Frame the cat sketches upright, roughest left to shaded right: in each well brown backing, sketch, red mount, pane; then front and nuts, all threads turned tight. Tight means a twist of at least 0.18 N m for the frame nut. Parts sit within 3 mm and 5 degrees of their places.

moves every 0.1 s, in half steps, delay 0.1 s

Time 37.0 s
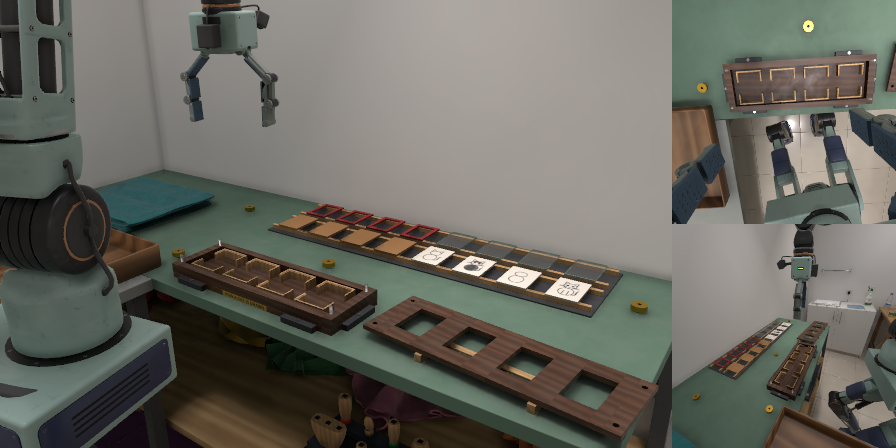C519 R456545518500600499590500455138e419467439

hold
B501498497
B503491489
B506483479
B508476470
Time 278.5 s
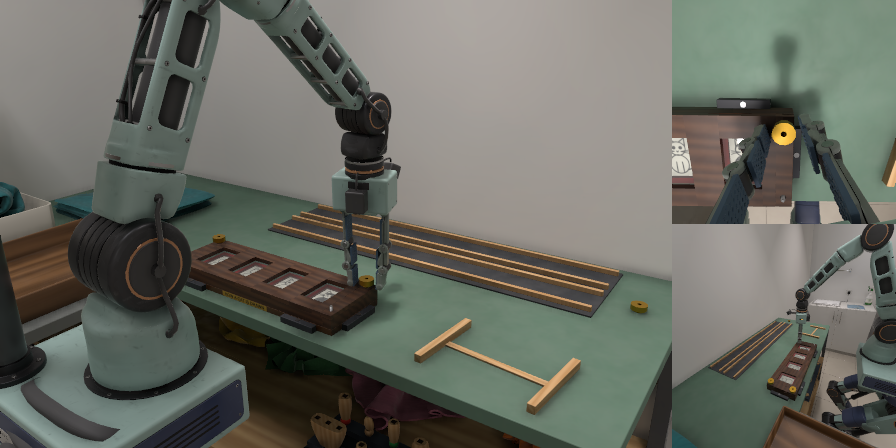C519 R512607495500600500593500463038e464481447

R500500500500396500500
R500500500499394497500
R500500500499394497500
R500500500500396500500
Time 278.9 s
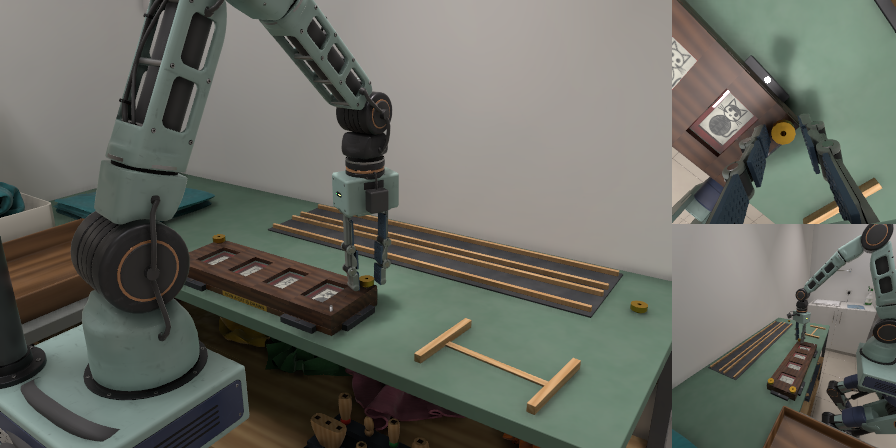C519 R512607495500600500586500550038e467481445

R500500500500396500500
R500500500500396500500
R500500500500398500483
R500500500501416498500
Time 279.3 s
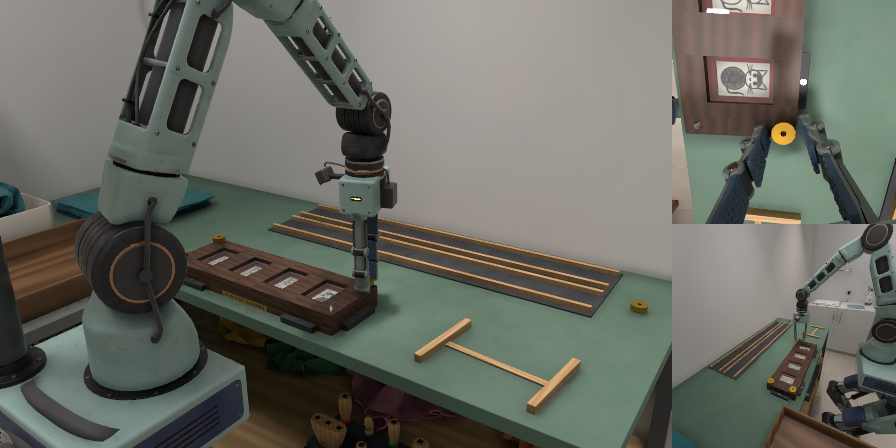C519 R512607495500600500524500597038e469481442

R500500500501442498500
R500500500500470500500
hold
R500500500
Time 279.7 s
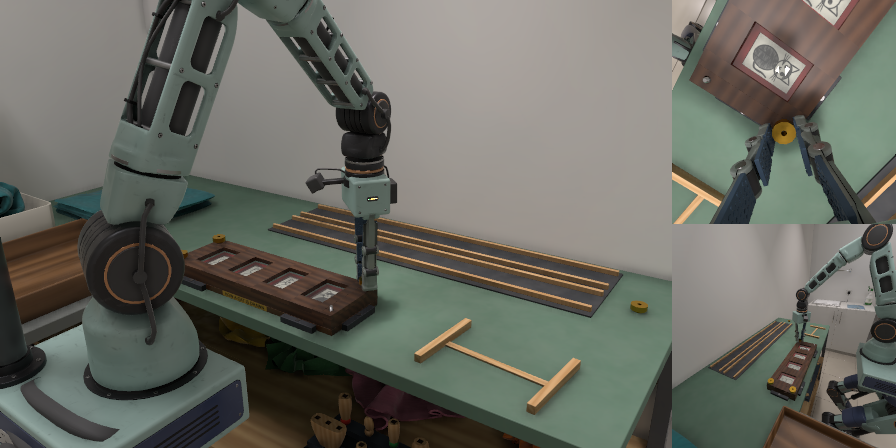C519 R512607495500600500478500598026e471482441

R500500500500500500492
hold
hold
R500500500500546500500
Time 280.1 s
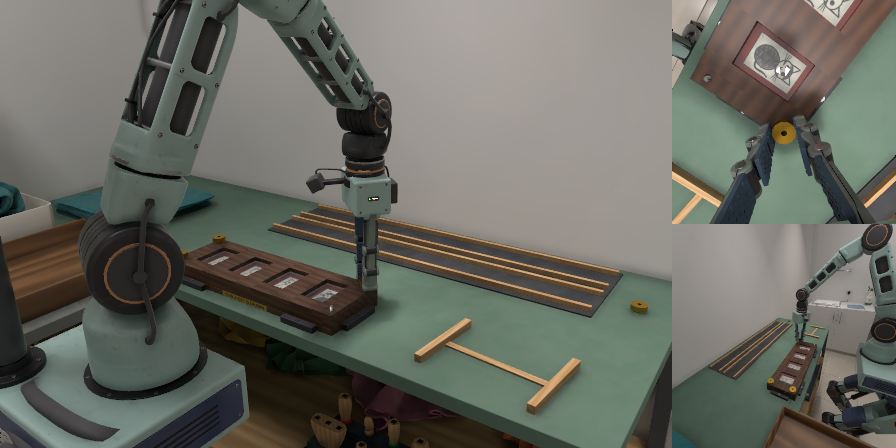C519 R512607495500600500478500597026e471482441

R500500500500592500500
R500500500500608500500
R500500500500610500500
R500500500501610503500
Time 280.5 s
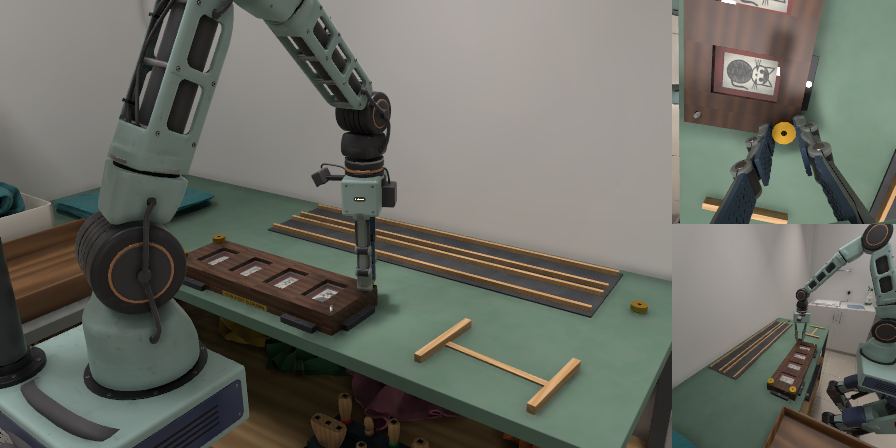C519 R512607495500600500532500595026e469481442

R500500500501610503500
R500500500500608500500
R500500500500610500500
R500500500500610500500
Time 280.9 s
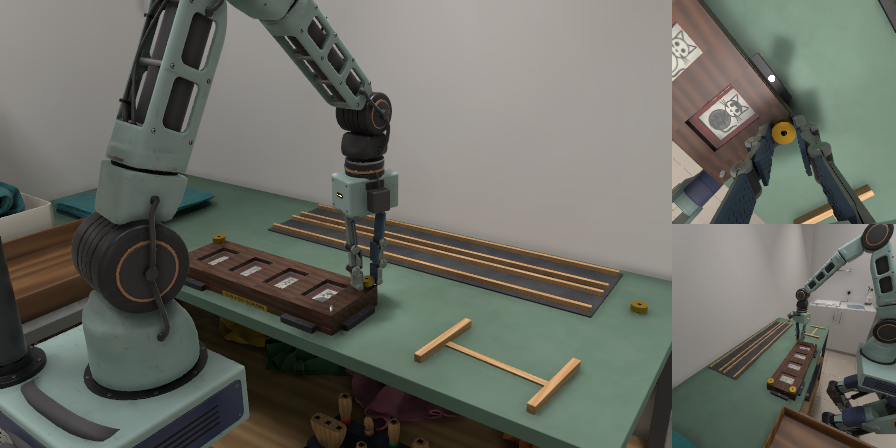C519 R512607495500600500592500540026e466481445

R500500500500610500500
R500500500502610501500
R500500500502610501500
R502500501501610503500
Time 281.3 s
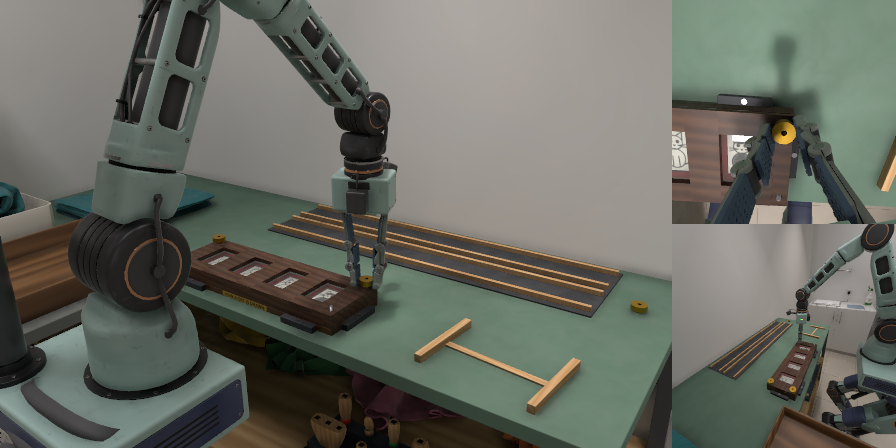C519 R512607495501600500591500459026e463481447

R502500501501608503500
R500500500500608500500
R500500500500610500500
R500500500502610501500
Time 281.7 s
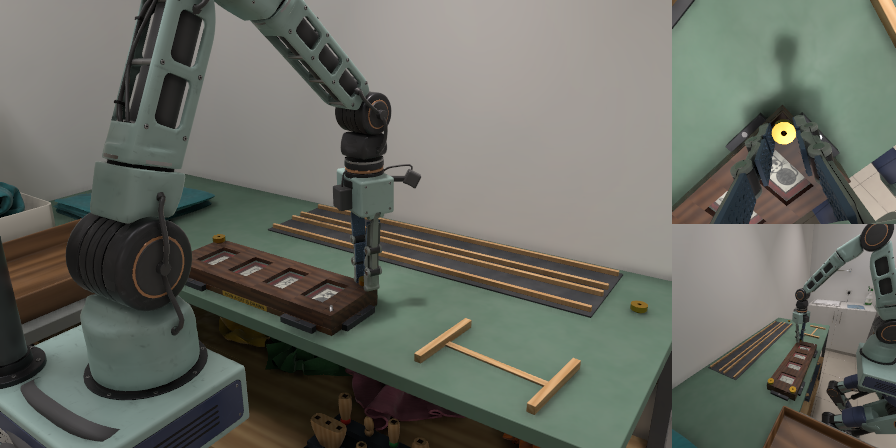C519 R512607495500600500531500405026e461481450

R500500500502612501500
R500500500500610500500
R500500500500608500500
R500500500500610500500e482504518
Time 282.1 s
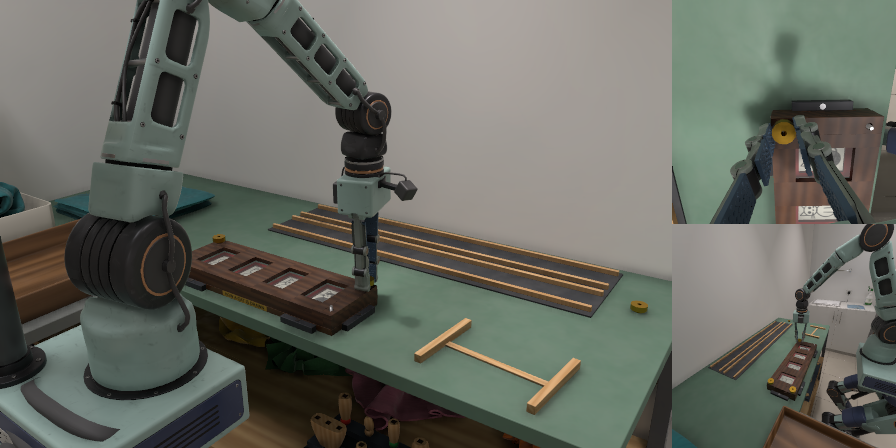C519 R512607495500600500451500413026e459482453

R500500500500610500500
R500500500500610500500
R500500500502610501500
R500502500502610501500
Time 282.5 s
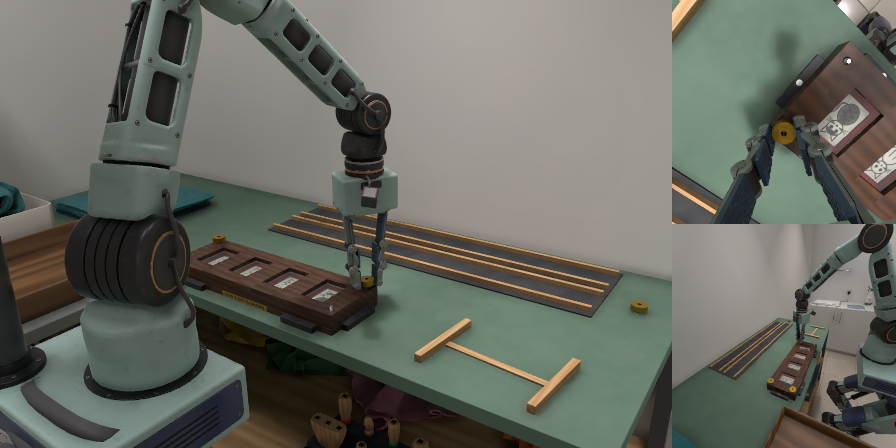C519 R512607495500600500405500468026e455483456

R500502500500606500500
R500502500499586502500
R500500500499558502512
R500500500500510500500
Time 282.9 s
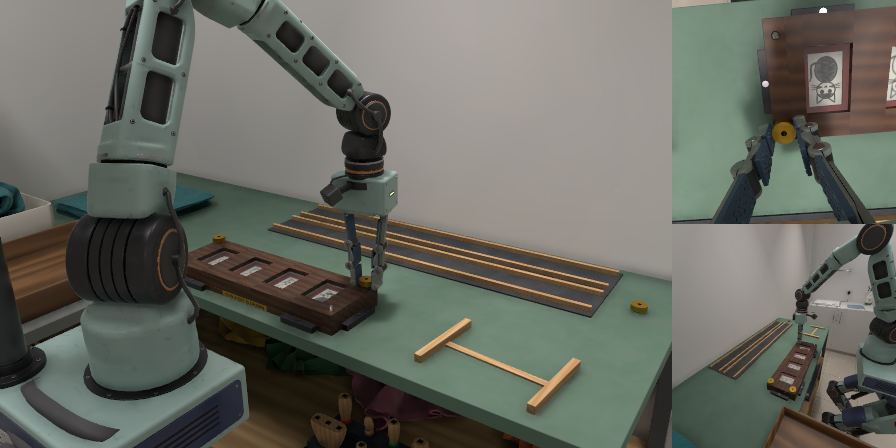C519 R512607495500600500411500546026e452484460

R500500500500462500500
R501500498500426500500
R500500500500404500500
R500500500501396498500
